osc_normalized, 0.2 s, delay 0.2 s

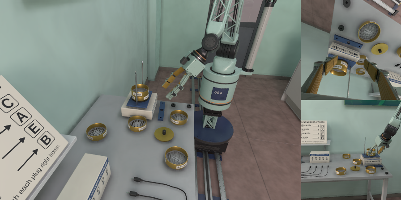R 584 -398 173, 18 -59 -79, 95 30 0, 113. Base. Camera 1485 -329 701, -82 -16 -55, -19 98 0

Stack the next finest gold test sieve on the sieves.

[0.042, 0.242, -0.130, 0.028, 0.007, 0.212, -0.43, 0.000, 0.000, 0.000]
